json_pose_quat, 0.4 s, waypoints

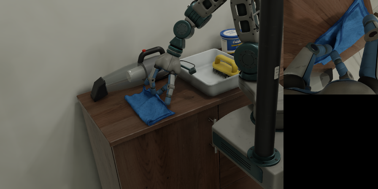R 451 234 51, 3 54 -84, 5 84 54, 0, tips 0 -9 158, 97 0 156, 0 10 159, -97 0 156. Camera -618 726 694, 81 -32 -48, -43 -89 -13
{"arm": {"position": [0.451, 0.234, 0.051], "rotation": [0.009, 0.026, 0.959, 0.281], "gripper": 0.000, "thumb": [0.000, -0.009, 0.158], "index": [0.097, 0.000, 0.156], "middle": [0.000, 0.010, 0.159], "ring": [-0.097, 0.000, 0.156]}}

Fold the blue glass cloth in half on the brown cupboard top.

{"arm": {"position": [0.450, 0.225, 0.035], "rotation": [0.004, 0.028, 0.992, 0.125], "thumb": [0.000, 0.000, 0.153], "index": [0.097, 0.000, 0.155], "middle": [0.000, -0.006, 0.150]}}
